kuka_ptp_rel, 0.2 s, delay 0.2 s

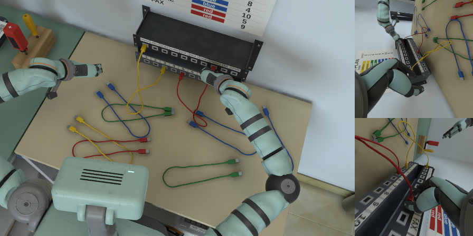R joints 93 58 -63 87 95 -43 -44, 695 -100 202, 81 0 -59, 0 100 1, 7, tips 16 26 104, 14 53 106, 5 38 53. L joints 122 99 -93 120 107 -47 -20, 543 264 244, 63 22 -74, -33 95 0, 13, tips 13 -21 104, 13 -58 105, 6 -36 62. Torso joints 177. Base. Camera 30 -172 1219, 41 11 -91, 33 -94 3

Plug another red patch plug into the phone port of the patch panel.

R: PTP_REL {A1 0.70, A2 2.07, A3 0.20, A4 3.71, A5 -0.79, A6 -1.10, A7 3.54}
R: GRIP(14.3)
R: SET_thumb({thumb_x -1.0, thumb_y 0.8, thumb_z 0.0})
R: SET_middle({middle_x 0.0, middle_y 0.0, middle_z 2.3})
L: PTP_REL {A1 -0.05, A2 -0.08, A3 -0.01, A4 -0.10, A5 0.01, A6 0.04, A7 -0.05}
L: GRIP(13.3)
SET_base({forward -0.3, left 0.0, turn_left 0.00})
